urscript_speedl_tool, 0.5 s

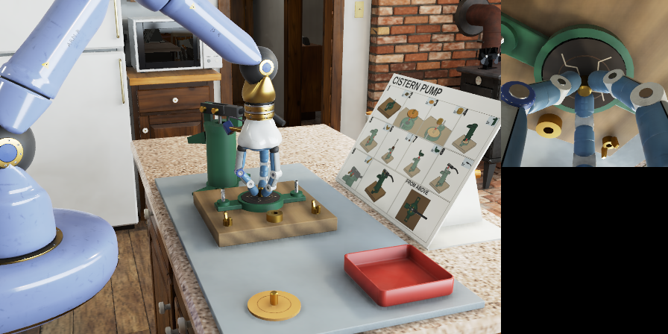R 15 391 1100, 0 100 0, 96 0 29, 9, tips 0 -12 147, 11 6 148, -11 6 148. Base. Camera 1377, 0 30 95, 100 2 0

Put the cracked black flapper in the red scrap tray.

speedl(in_tool([-0.019, 0.006, -0.075, 0.00, 0.00, 0.00]), a=5)
rq_move(255)
set_thumb([0.000, 0.011, -0.009])
set_index([-0.017, -0.008, -0.013])
set_middle([0.016, -0.008, -0.014])
set_base([0.000, 0.000, 0.000])
